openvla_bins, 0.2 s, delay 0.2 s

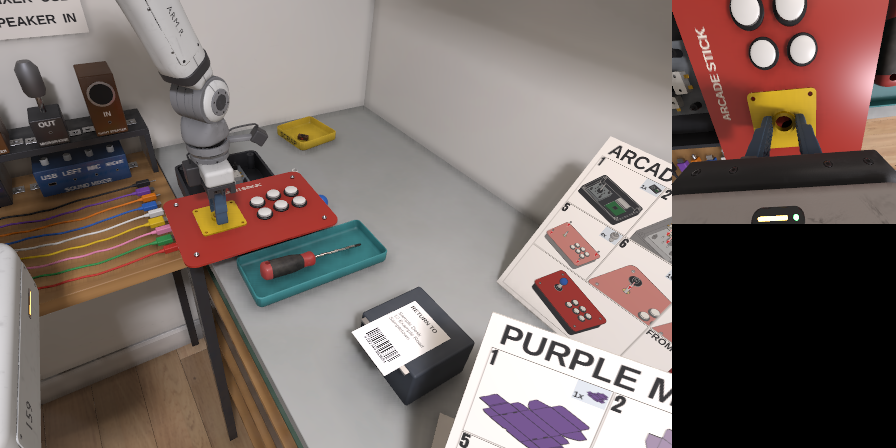R -219 -23 782, -6 77 64, 48 58 -66, 29. Base. Camera 554, 6 -77 -63

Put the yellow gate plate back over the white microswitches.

129 114 121 128 128 128 0 128 128 128
